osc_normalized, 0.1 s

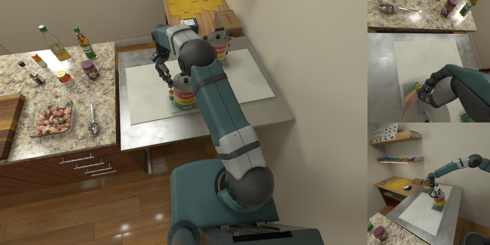R 634 203 241, -43 -42 -80, 57 56 -60, 9, tips 16 38 123, 24 60 126, 7 63 126. Base. Head -4 62. Camera 5 170 934, 46 -4 -89, -7 -100 0

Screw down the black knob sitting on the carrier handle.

[0.001, -0.008, 0.000, 0.002, 0.002, -0.335, 1.00, 0.000, 0.000, 0.000, 0.000, 0.000, 0.000, 0.000, 0.000, 0.000, 0.000, 0.000, 0.000, 0.000, 0.000]
